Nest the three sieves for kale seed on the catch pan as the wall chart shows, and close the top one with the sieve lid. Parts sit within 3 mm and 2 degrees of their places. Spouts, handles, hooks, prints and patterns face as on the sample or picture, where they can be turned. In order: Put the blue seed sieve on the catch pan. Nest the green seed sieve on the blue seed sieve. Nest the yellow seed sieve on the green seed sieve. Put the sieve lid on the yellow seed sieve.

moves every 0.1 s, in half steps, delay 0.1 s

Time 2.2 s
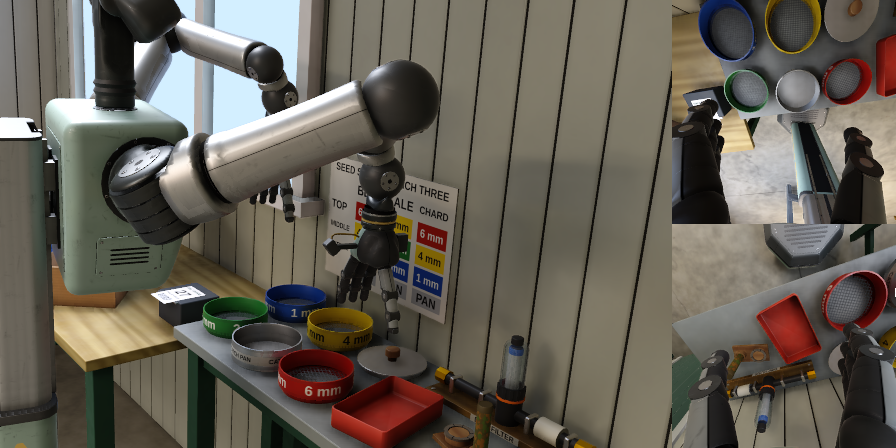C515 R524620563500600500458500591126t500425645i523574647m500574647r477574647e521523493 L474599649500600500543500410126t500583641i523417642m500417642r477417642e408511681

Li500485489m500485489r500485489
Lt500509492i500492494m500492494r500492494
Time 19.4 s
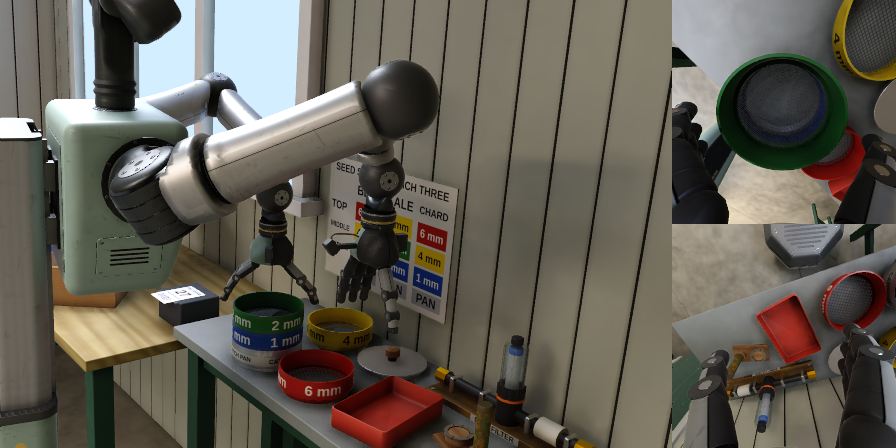C515 R523620563500600500458500591126t500425645i523574647m500574647r477574647e521523493 L475645635500600501600500492126t500596630i523405633m500405633r477405633e434545687

L568474553t500502499r500498499
L580490561
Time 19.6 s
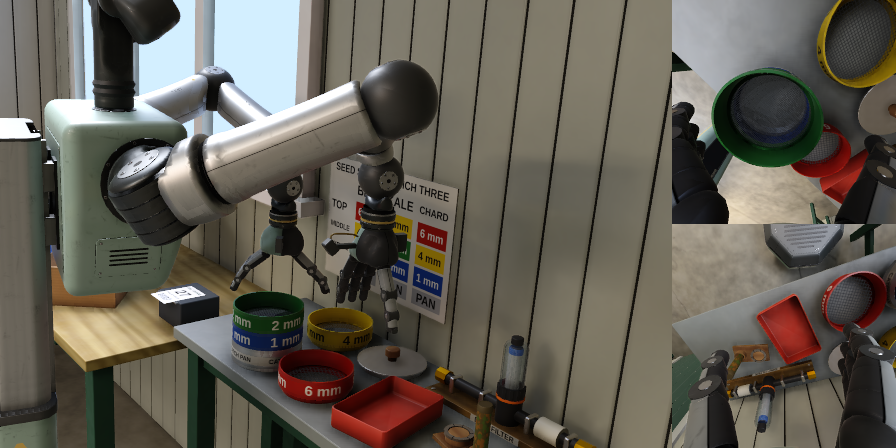C515 R523620563500600500458500591126t500425645i523574647m500574647r477574647e521523493 L481641640500600501600500492126t500597629i523403632m500403632r477404633e433541687

L582500564
L584500566e533502482
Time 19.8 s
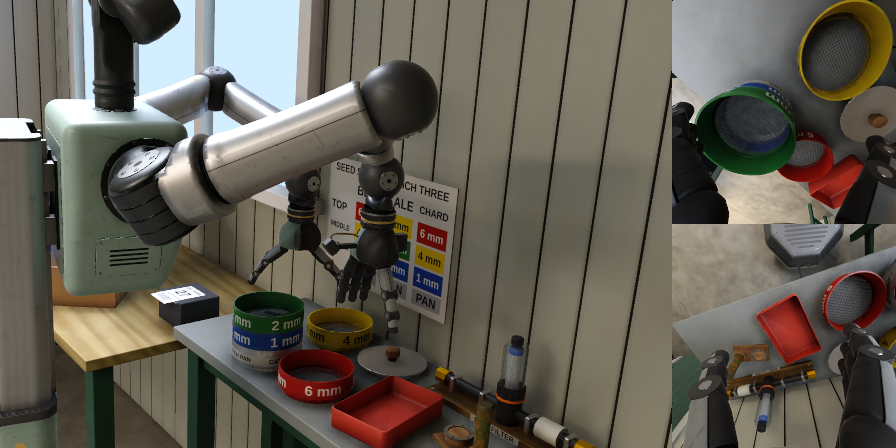C515 R523620563500600500458500591126t500425645i523574647m500574647r477574647e521523493 L490641647500600501600501492126t500599629i523403632m500402632r477403632e434541686

L580512561499500499500e540508478
L574532556e545520476
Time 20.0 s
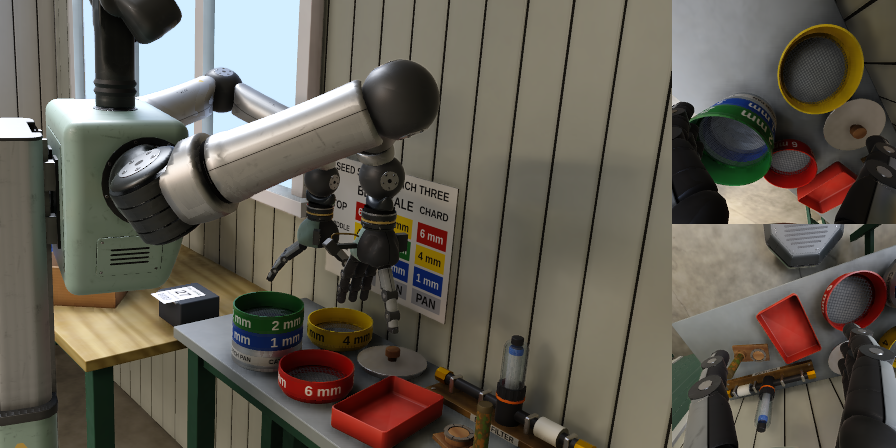C515 R524620563500600500458500591126t500425645i523574647m500574647r477574647e521523493 L500641655500600500600501492126t500599629i523403632m500402632r477403632e437542684

L558556546
L542576534
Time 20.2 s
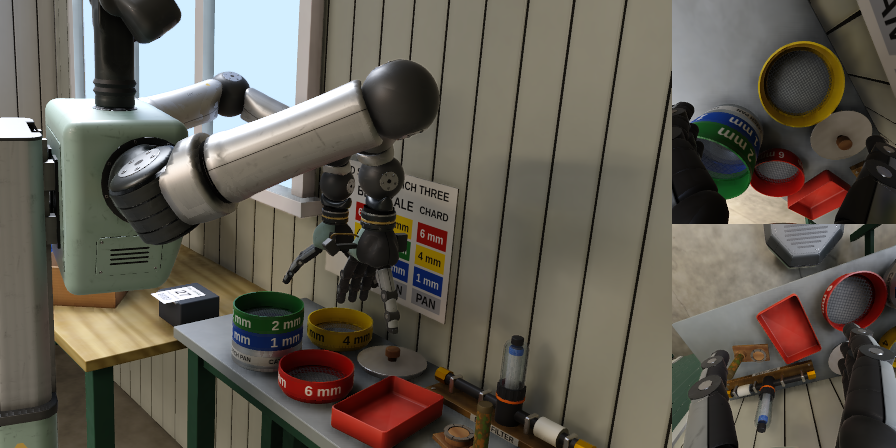C515 R523620563500600500458500591126t500425645i523574647m500574647r477574647e521523493 L508646661499600500600501492126t500599629i523403632m500402632r477403632e442544682

L525578521501502499500
L510562510
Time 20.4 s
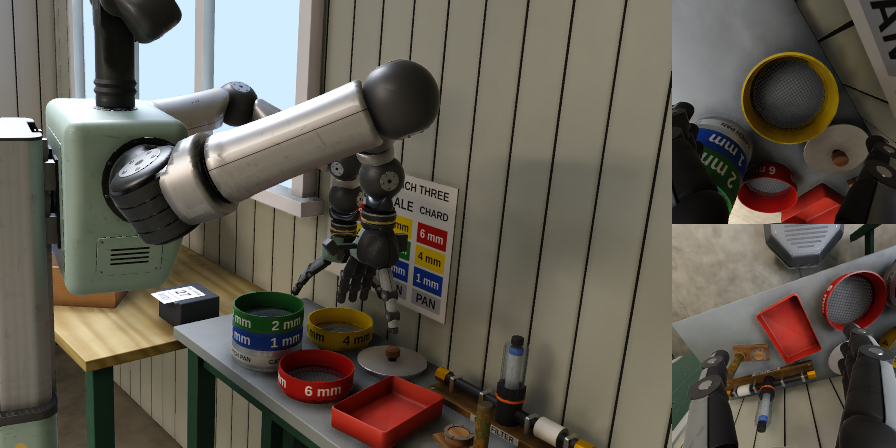C515 R524620563500600500458500591126t500425645i523574647m500574647r477574647e521523493 L512655664499600500600501492126t500599629i523403632m500402632r477403632e446548679

L503536503
L500514500
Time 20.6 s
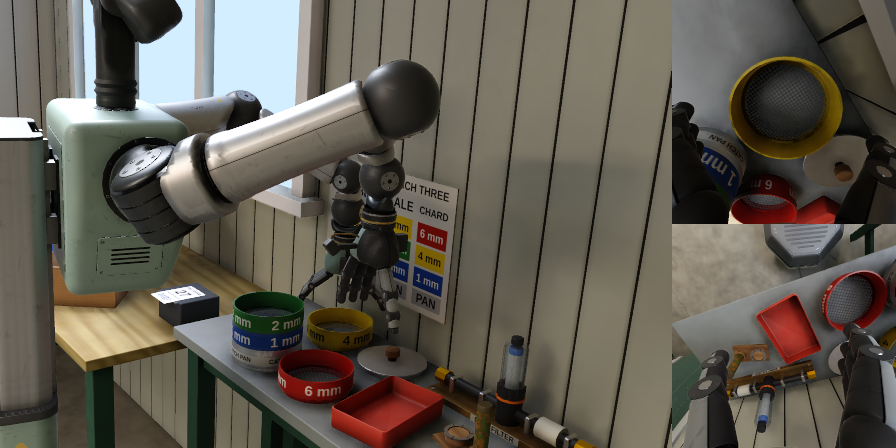C515 R524620563500600500458500591126t500425645i523574647m500574647r477574647e521523493 L513660665499600500600501491126t500599629i523403632m500402632r477403632e449553678

hold
hold
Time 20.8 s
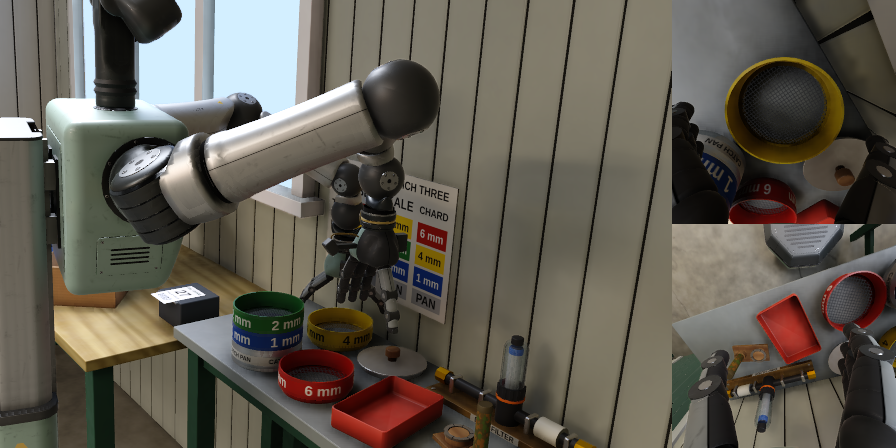C515 R523620563500600500458500591126t500425645i523574647m500574647r477574647e521523493 L513662665500600500600500491126t500599629i523403632m500402632r477403632e449554678

hold
L497510497
L498522496t500497502i500502501m500501500r500502501
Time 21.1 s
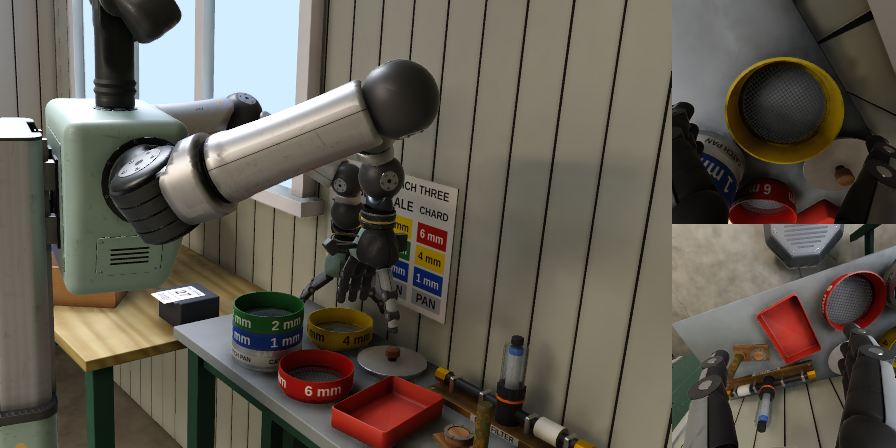C515 R523620563500600500458500591126t500425645i523574647m500574647r477574647e521523493 L513662665500600500600500491126t500599629i523403632m500402632r477403632e449554678

L498526496t500494505i500506503m500505502r500506503
L500524497t500491508i500509506m500509505r500509506
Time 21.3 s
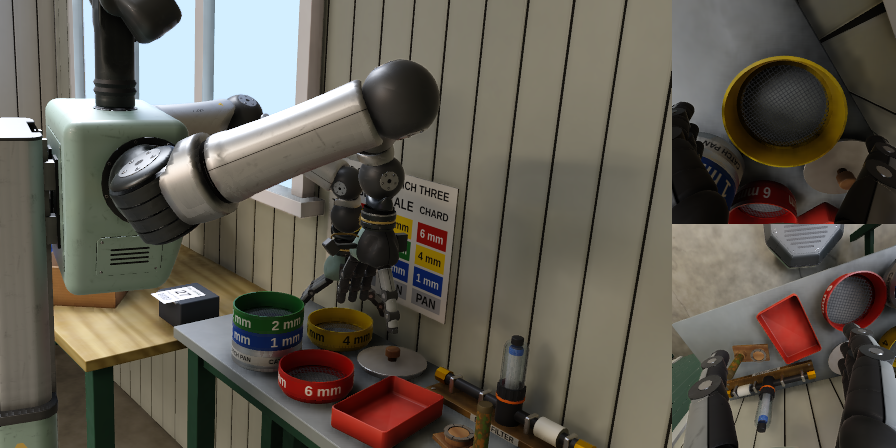C515 R523620563500600500458500591126t500425645i523574647m500574647r477574647e521523493 L513664665500600500600500491126t500598629i523404632m500403632r477403632e450556678

L499520499t500489509i500511507m500510507r500511507
L497516497t500487509i500512508m500511508r500511508
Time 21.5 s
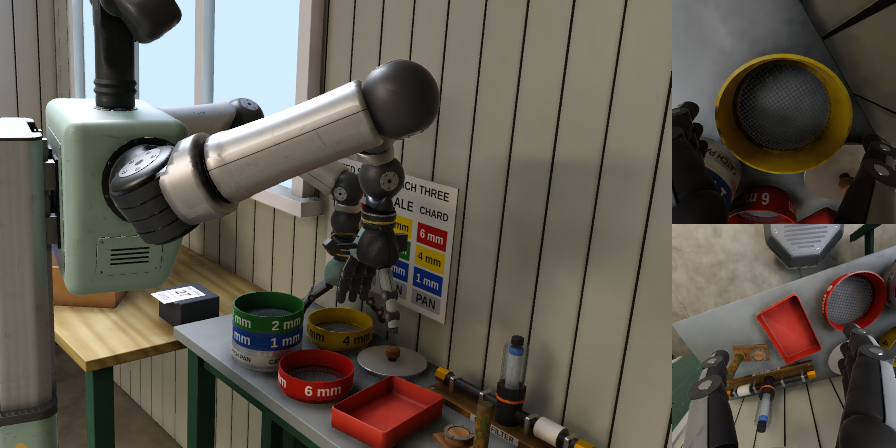C515 R523620563500600500458500591126t500425645i523574647m500574647r477574647e521523493 L514667664500600500600500491126t500595632i523408635m500407634r477408635e450558677

L499508499t500487508i500512508m500511508r500512508
Lt500487508i500511507m500512508r500512508
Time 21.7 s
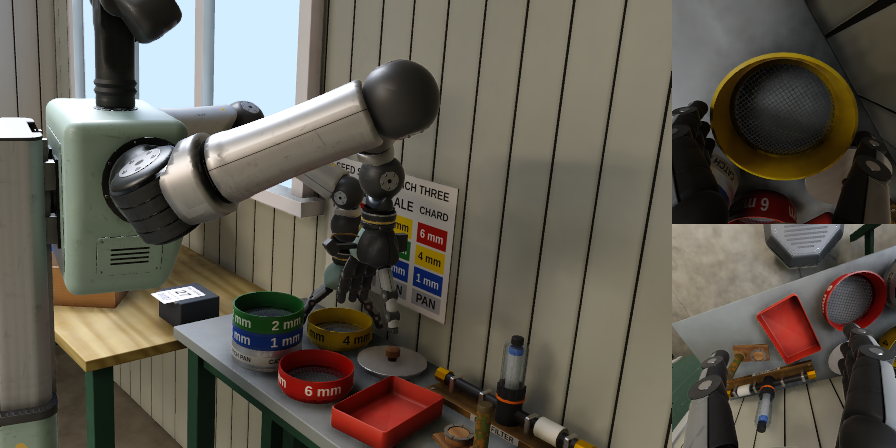C515 R523620563500600500458500591126t500425645i523574647m500574647r477574647e521523493 L514669664500600500600500491126t500588637i523415639m500413638r477414639e451559677

Lt500498501i500499500m500502501r500500499
Lt500493503i500501500m500504501r500500499
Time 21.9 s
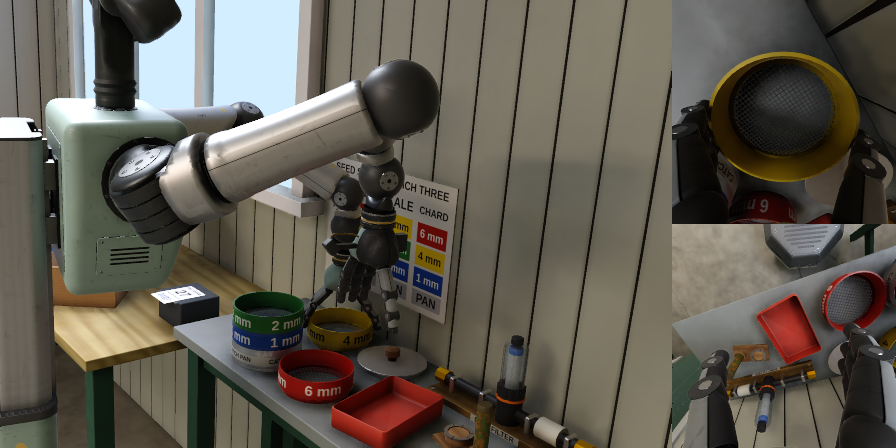C515 R523620563500600500458500591126t500425645i523574647m500574647r477574647e521523493 L514669664500600500600500491126t500585639i523418642m500415641r477419643e451559677

Lt500486506i500505501m500508502r500504500
Lt500481508i500509503m500511504r500507503
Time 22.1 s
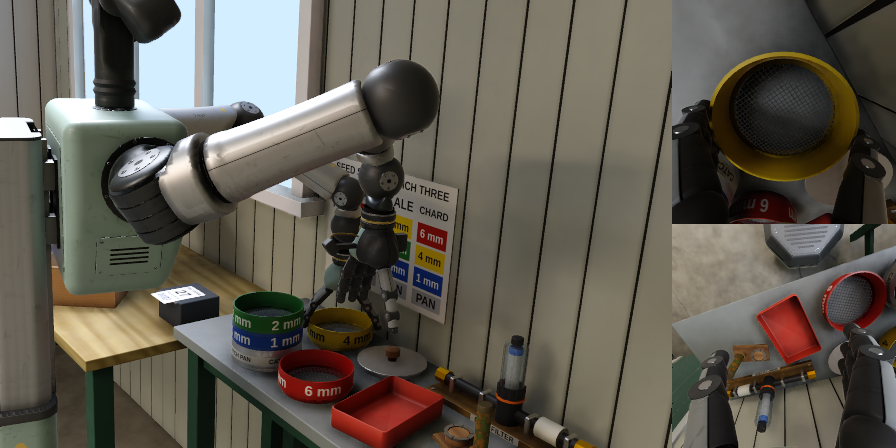C515 R523620563500600500458500591126t500425645i523574647m500574647r477574647e521523493 L514669664500600500600500491126t500585639i523416641m500415640r477418642e451559677

L497498500i500509504m500511505r500508503
L497490500
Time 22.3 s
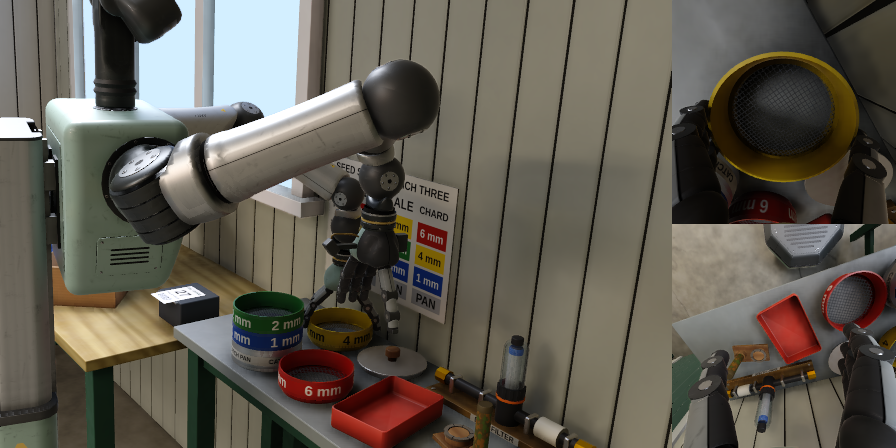C515 R523620563500600500458500591126t500425645i523574647m500574647r477574647e521523493 L514669664500600500600500491126t500583640i523418641m500415640r477419642e451559677

L497478497
L497456497m500511505r500506503
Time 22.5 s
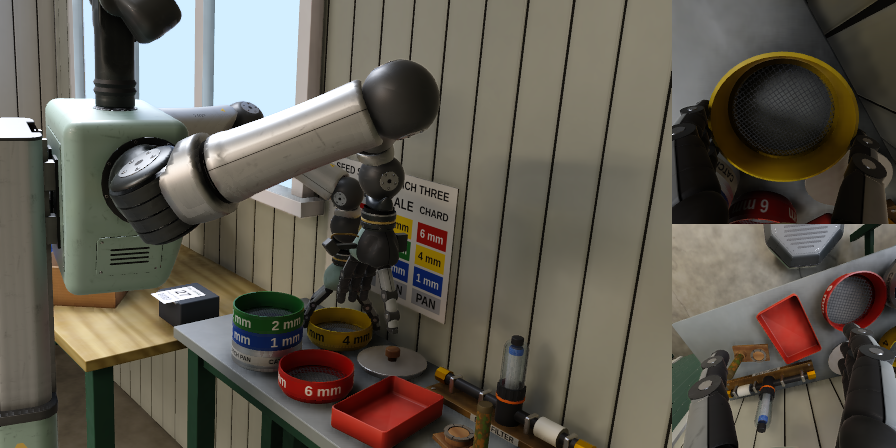C515 R523620563500600500458500591126t500425645i523574647m500574647r477574647e521523493 L513669664500600500600500491126t500583640i523418641m500416640r477420642e451559677

L493436496500498500500
L487416490
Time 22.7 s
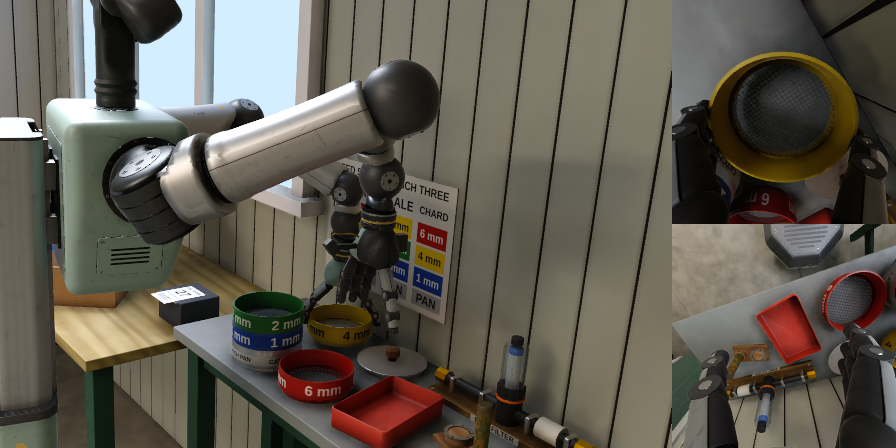C515 R524620563500600500458500591126t500425645i523574647m500574647r477574647e521523493 L514665664500600500600500491126t500583640i523418642m500416640r477420642e450556678

L481404485500498500500e478444509
L475404482500496500500e476444508
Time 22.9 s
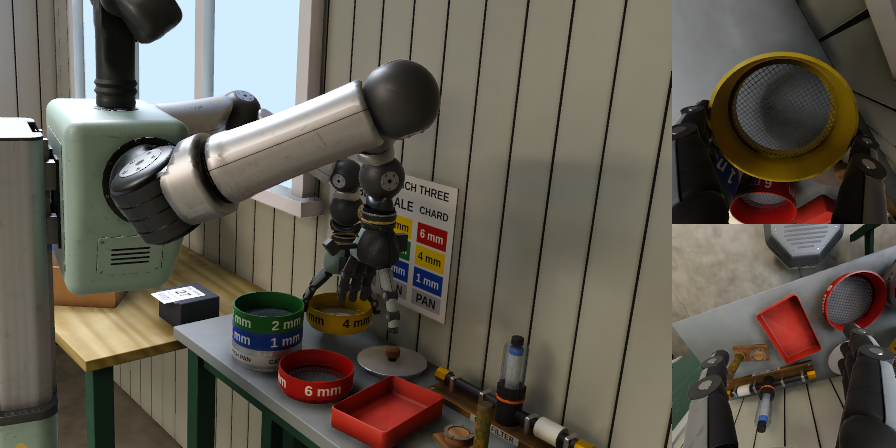C515 R523620563500600500458500591126t500425645i523574647m500574647r477574647e521523493 L512656663500600500600500492126t500583640i523418642m500416640r477419642e447552679

L473406480500496500500e475448506
L462416470500496500500
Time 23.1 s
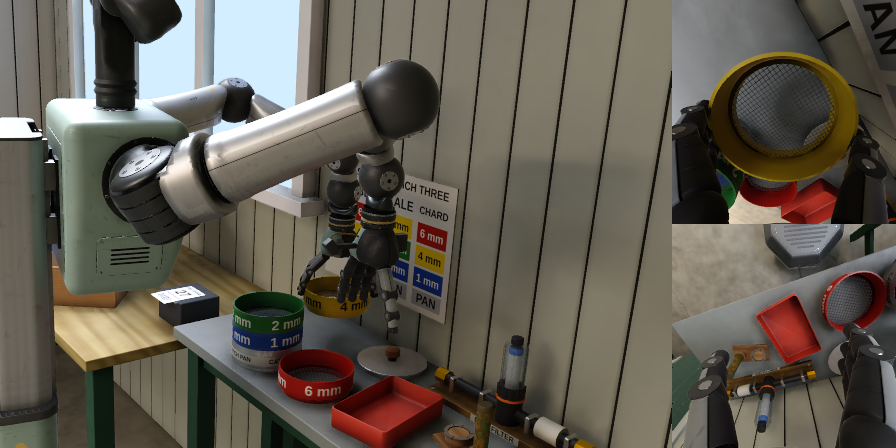C515 R523620563500600500458500591126t500425645i523574647m500574647r477574647e521523493 L510646662500600500600500494126t500583640i523418642m500416640r477419642e444545681

L449432460e468456508
L434458451500498500500e466458507
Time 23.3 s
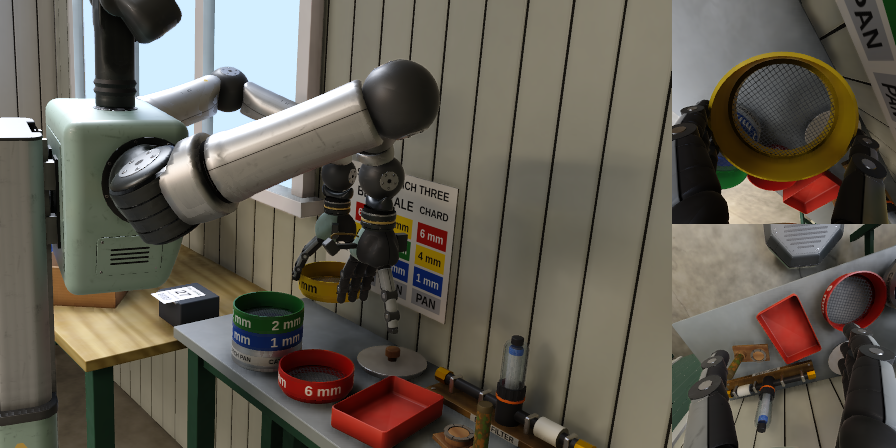C515 R523620563500600500458500591126t500425645i523574647m500574647r477574647e521523493 L506637659501600500600499495126t500583640i523418642m500416640r477419642e440540682

L423480444499496501500e469476509
L419490440499496501500t500485506r500507503e472492512
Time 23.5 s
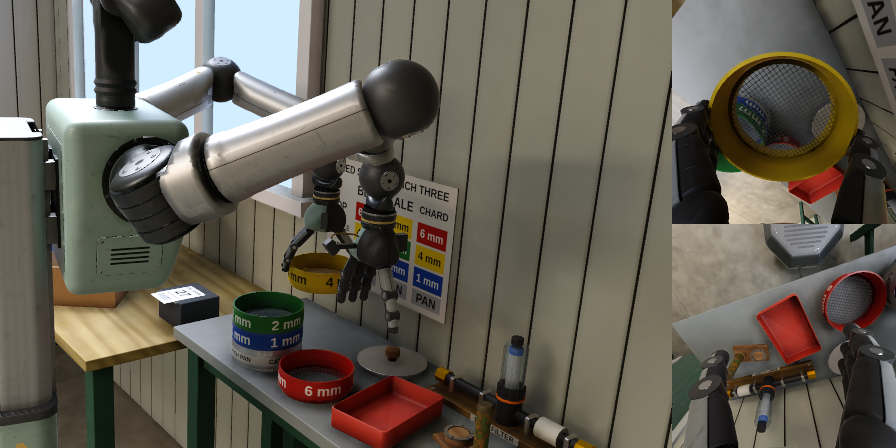C515 R523620563500600500458500591126t500425645i523574647m500574647r477574647e521523493 L499632654501600501600499496126t500583640i523418642m500416640r477419642e435535683

L421492441e476496511
L425492443499498501500e483496506
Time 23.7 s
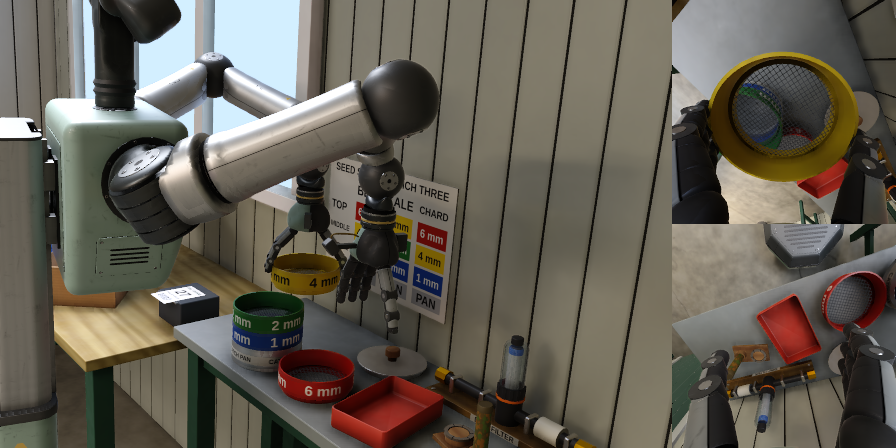C515 R523620563500600500458500591126t500425645i523574647m500574647r477574647e521523493 L490631647501600500600499498126t500583640i523418642m500416640r477419642e432534685

L432494447499496501500
L448500459
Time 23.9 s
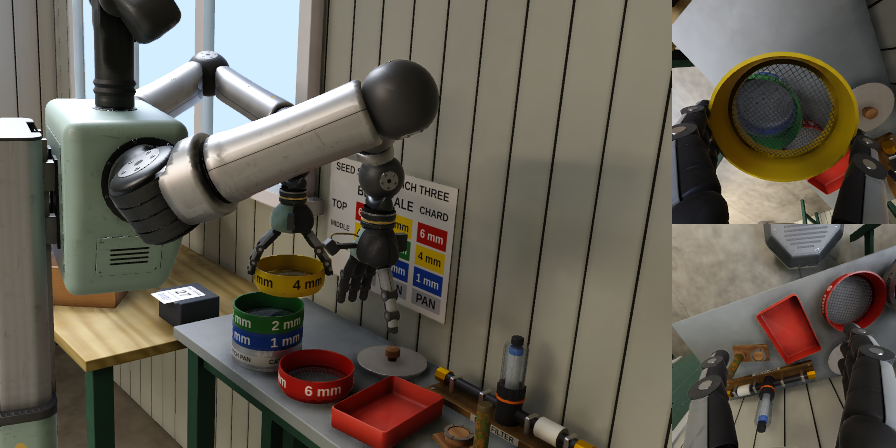C515 R523620563500600500458500591126t500425645i523574647m500574647r477574647e521523493 L482630641501600500600499498126t500583640i523418642m500416640r477419642e429533686

L467506474
L483506486
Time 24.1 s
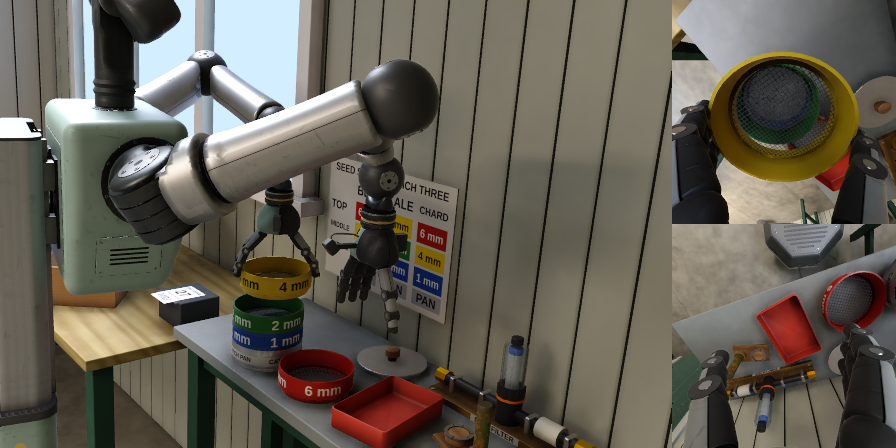C515 R523620563500600500458500591126t500425645i523574647m500574647r477574647e521523493 L476630636501600500600499500126t500583640i523418642m500416640r477419642e428533686

hold
Lm500512505
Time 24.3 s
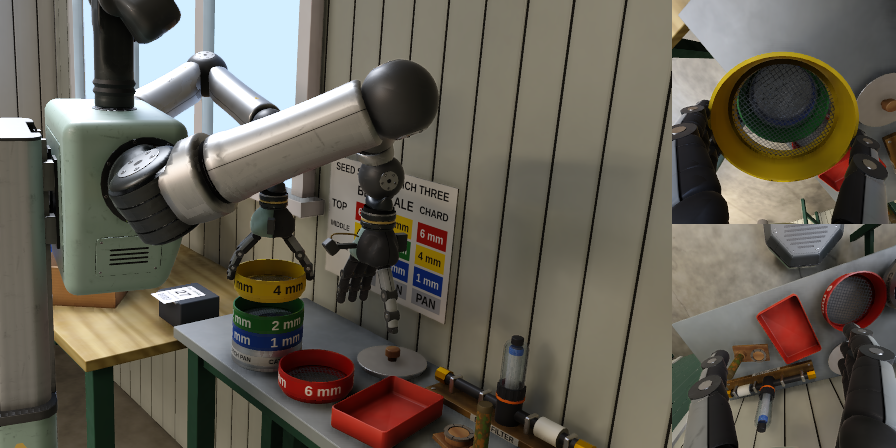C515 R523620563500600500458500591126t500425645i523574647m500574647r477574647e521523493 L474632635500600500600500500126t500583640i523418642m500416640r477419642e428534686

hold
L499500499
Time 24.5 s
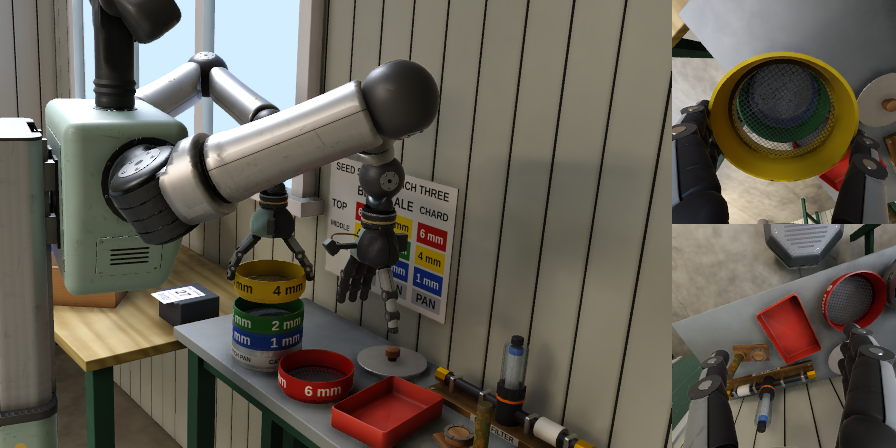C515 R523620563500600500458500591126t500425645i523574647m500574647r477574647e521523493 L474632635500600500600500500126t500583640i523418642m500416640r477419642e428534686

L497512500
L496526499501500501500
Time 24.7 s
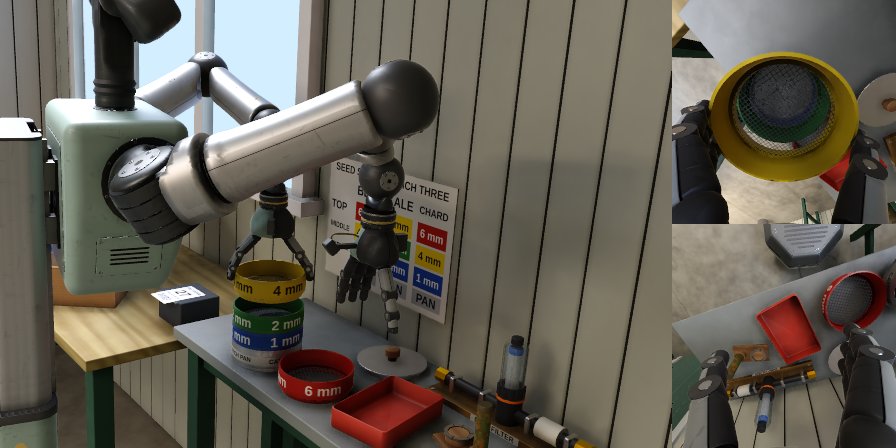C515 R523620563500600500458500591126t500425645i523574647m500574647r477574647e521523493 L474632635500600500600500500126t500583640i523418642m500416640r477420642e429534686

L496526499
L499520499
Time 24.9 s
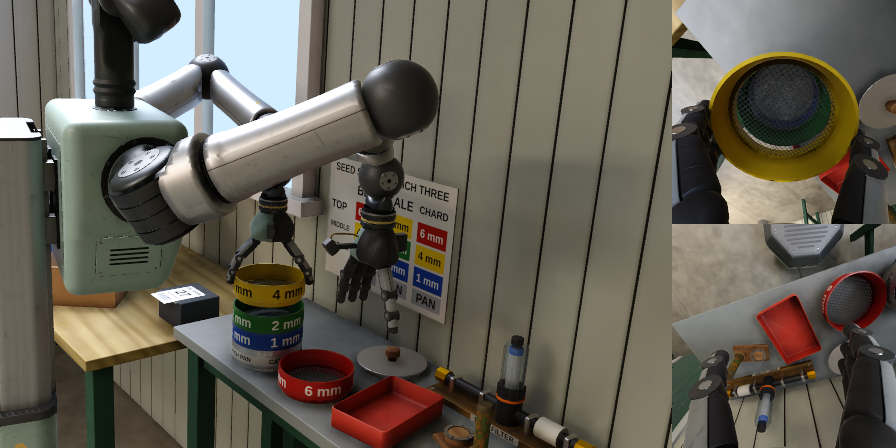C515 R523620563500600500458500591126t500425645i523574647m500574647r477574647e521523493 L473635635500600500600500500126t500583640i523418642m500416640r477420642e430536686

L499516499
L499512499
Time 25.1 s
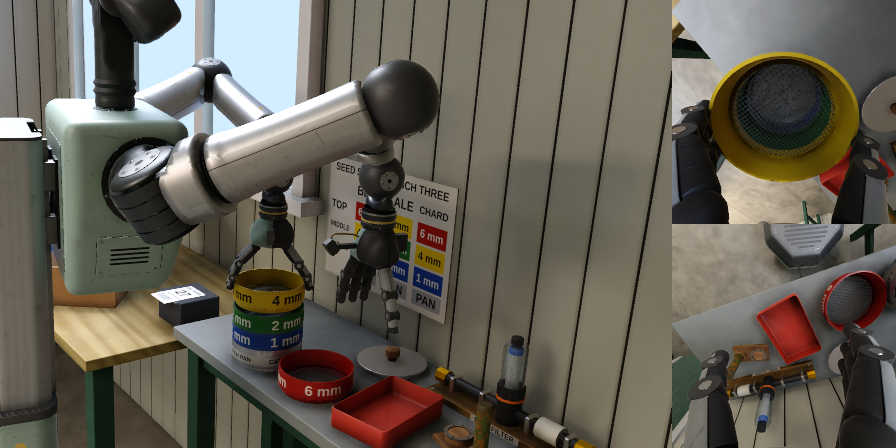C515 R524620563500600500458500591126t500425645i523574647m500574647r477574647e521523493 L474638635499600500600501500126t500583640i523418642m500416640r477420642e431537686

L499512499
L499512499t500489505i500506502m500509504r500505502
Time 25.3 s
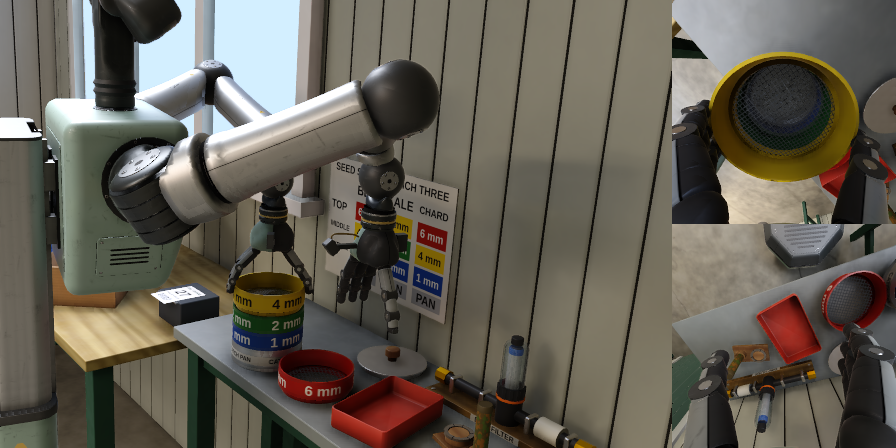C515 R523620563500600500458500591126t500425645i523574647m500574647r477574647e521523493 L474639635500600500600500500126t500583640i523418642m500416640r477420642e431538686

Lt500496502i500502501m500503502r500502501
Lt500501500i500499500m500499500r500499500
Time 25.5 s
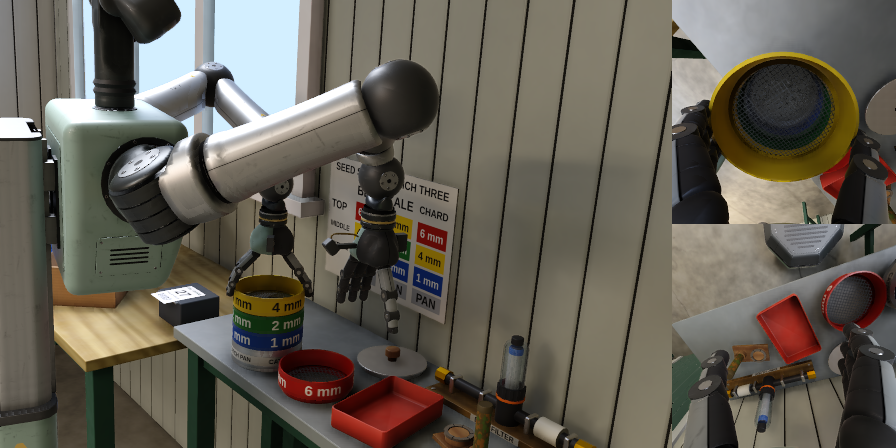C515 R523620563500600500458500591126t500425645i523574647m500574647r477574647e521523493 L474641635499600500600501500126t500583640i523418642m500416640r477420642e432539686

Li500499500
Lt500500499i500499499m500500499r500499499
Lt500500499i500499499m500499499r500499499
Lt500502497i500497497m500497497r500497497
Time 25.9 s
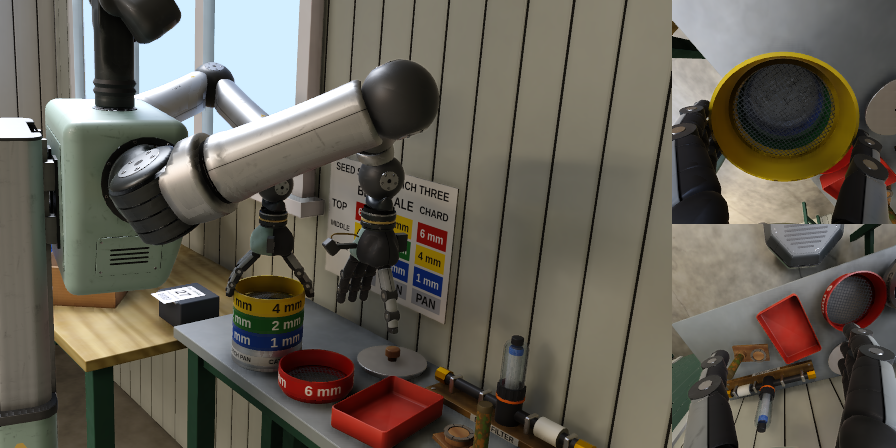C515 R523620563500600500458500591126t500425645i523574647m500574647r477574647e521523493 L474641635500600500600500500126t500585639i523416641m500414639r477418642e432539686

Lt500508494i500492494m500492494r500491494
Lt500510493i500491494m500492495r500490494
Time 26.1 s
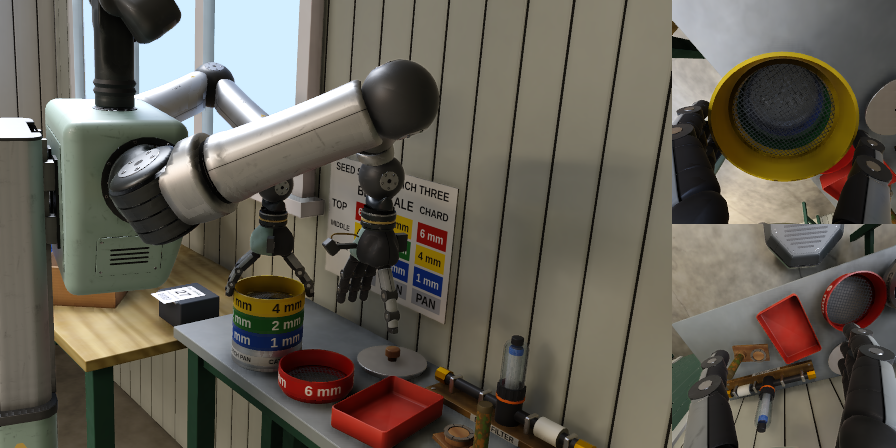C515 R523620563500600500458500591126t500425645i523574647m500574647r477574647e521523493 L474641635500600500600500500126t500586637i523415639m500413638r477417640e432539686

Lt500508495m500495497r500492495
L497490500t500500501i500504503m500504503r500504503
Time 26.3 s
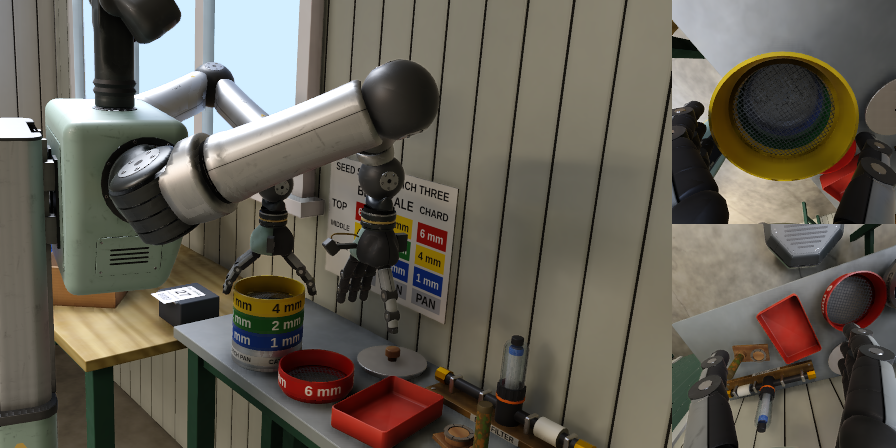C515 R523620563500600500458500591126t500425645i523574647m500574647r477574647e521523493 L474641635500600500600500500126t500592634i523409635m500407634r477410636e432539686

L499472499t500494505i500510507m500510507r500510507
L508458497501498499500t500490508i500511507m500511508r500513509e496468493
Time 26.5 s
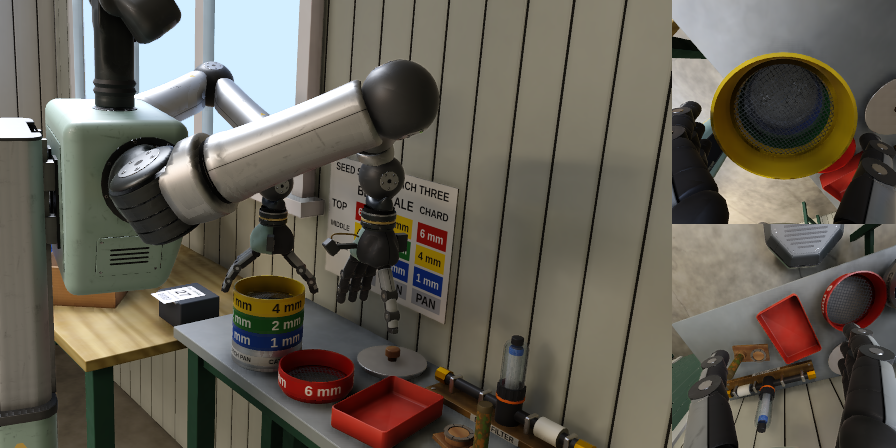C515 R523620563500600500458500591126t500425645i523574647m500574647r477574647e521523493 L474639635500600500600500500126t500593633i523410636m500409636r477411637e432539687

L527450498501494499500t500488508i500510507m500510507r500513508
L552458497500490500500t500487508i500510506m500510506r500512505
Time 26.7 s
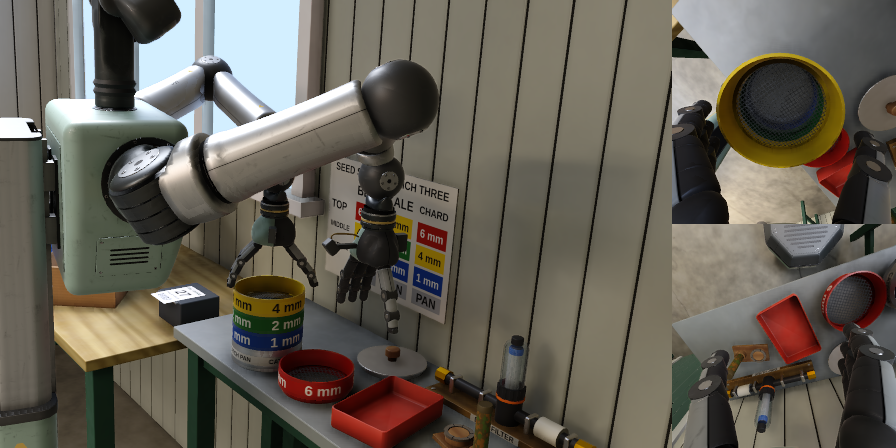C515 R523620563500600500458500591126t500425645i523574647m500574647r477574647e521523493 L475635635500600501600500501126t500588638i523417641m500415641r477418642e431536686

L581478496500486500500t500487506i500511505m500511505r500512503
L595496496500486500500t500489504i500512503m500512503r500512501
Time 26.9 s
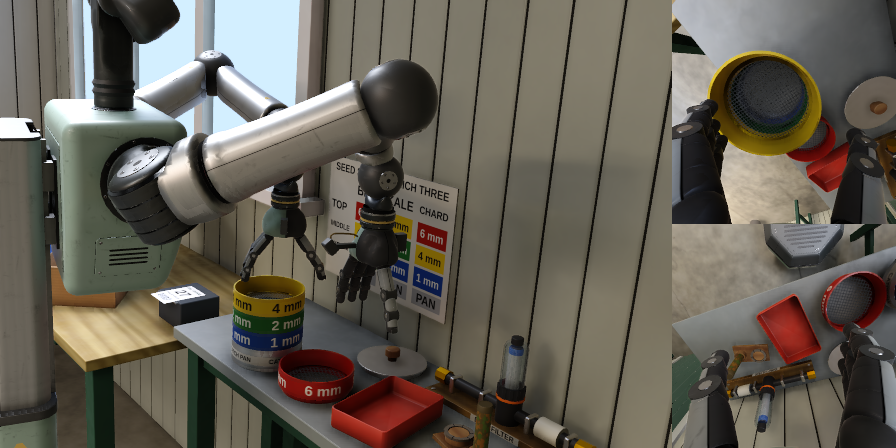C515 R523620563500600500458500591126t500425645i523574647m500574647r477574647e521523493 L482630635500600501600500505126t500581642i523422645m500421644r477426646e433533684

L600500496500486500500t500491502i500511501m500512502r500510500
L600498496500486500500t500495501i500510500m500510501r500510500
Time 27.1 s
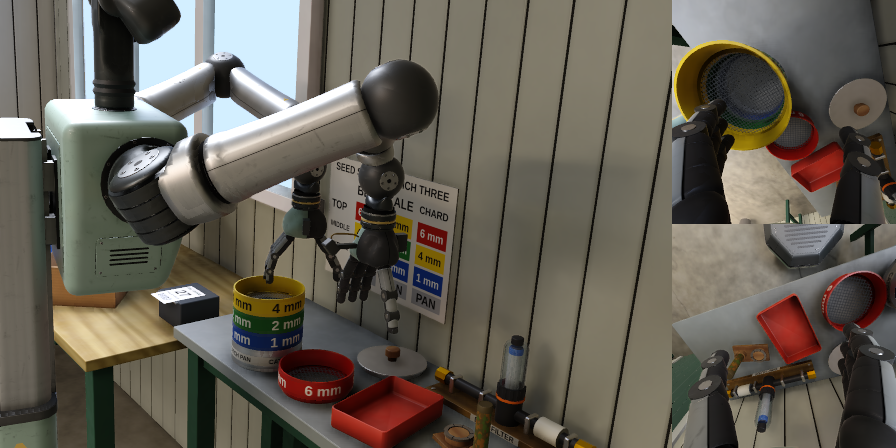C515 R523620563500600500458500591126t500425645i523574647m500574647r477574647e521523493 L494630634500600500599500511126t500574644i523430647m500429646r477434647e439533680

L596498494500486497500t500497500i500510500m500509500r500510500e561504450
L593500495500486497500t500496500i500510500m500509500r500505500e559504446
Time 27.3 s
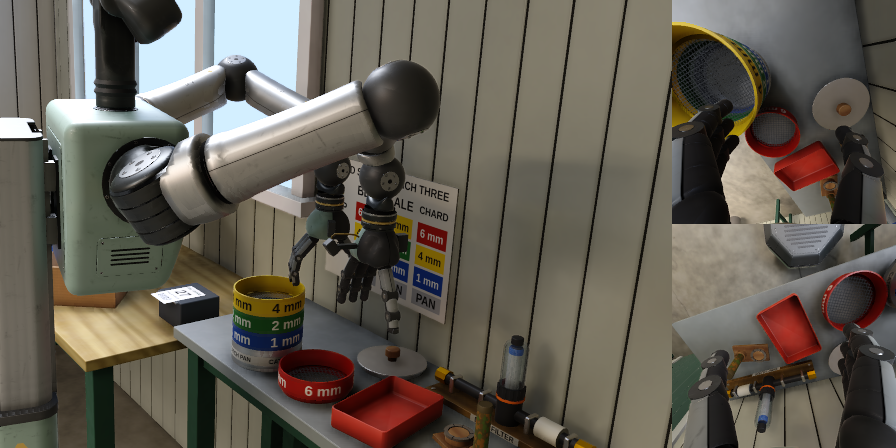C515 R524620563500600500458500591126t500425645i523574647m500574647r477574647e521523493 L505630634499600500599501516118t500571645i523436647m500435647r477439647e447534675

L593506497501486499500t500493500i500510500m500510500r500505500
L588524497501486499500t500490500i500505500m500505500r500504500
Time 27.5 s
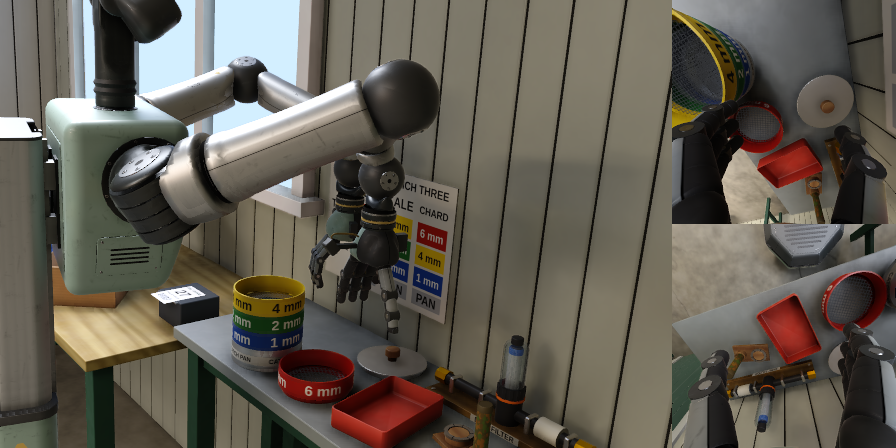C515 R523620563500600500458500591126t500425645i523574647m500574647r477574647e521523493 L516631633499600500598501522111t500569645i523442647m500441647r477443647e453534669

L574552498500486497500t500489500i500504500m500505500r500504500
L559572498500486497500t500489500m500503500
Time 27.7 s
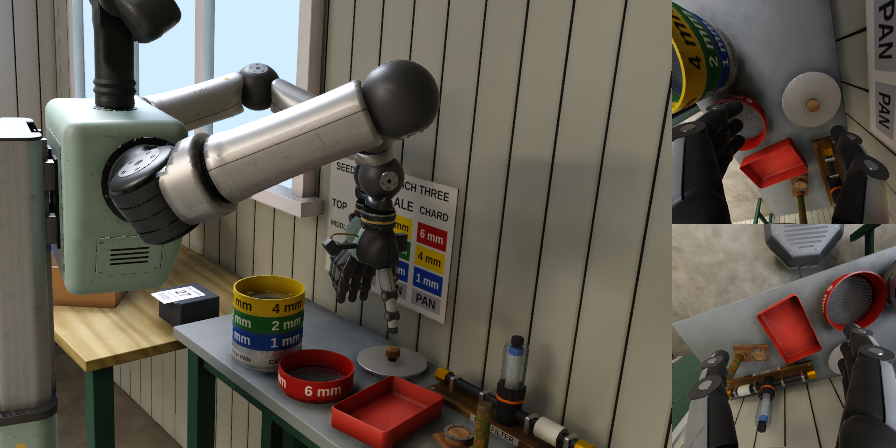C515 R523620563500600500458500591126t500425645i523574647m500574647r477574647e521523493 L525634633499600500596501527101t500563645i523446647m500444647r477446647e460537662

L552582500501486499500t500498500i500503500m500503500r500503500
L550582500501486499500t500502500i500501500m500501500r500501500
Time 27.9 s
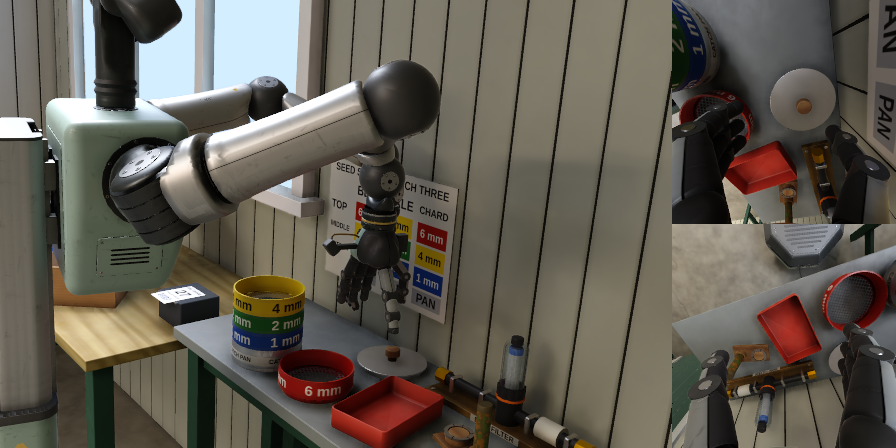C515 R524620563500600500458500591126t500425645i523574647m500574647r477574647e521523493 L532643632499600500595500532094t500558645i523447647m500446647r477447647e465543657

L545578499500486497500t500500499m500501500
L535568498500488497500t500495499
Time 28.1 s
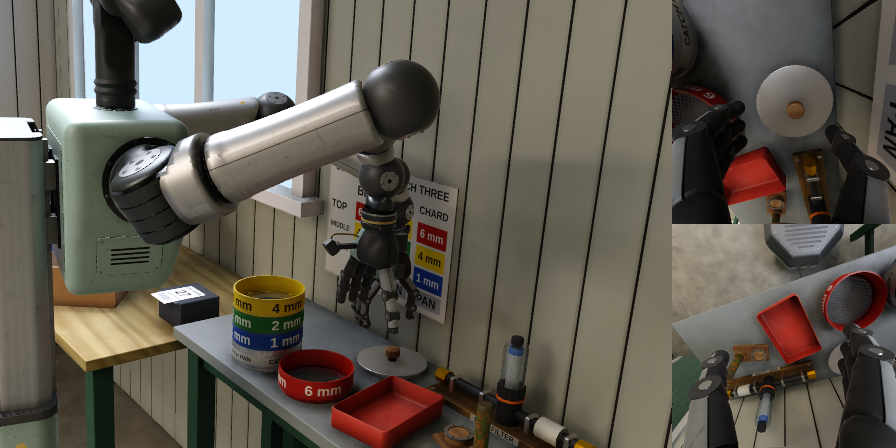C515 R523620563500600500458500591126t500425645i523574647m500574647r477574647e521523493 L538652632499600500593501537095t500559645i523448647m500447647r477448647e470550651

L520552499501492499500t500491500i500503500m500504500r500503500
L507532501501494499500t500498500i500499500m500501500r500499500
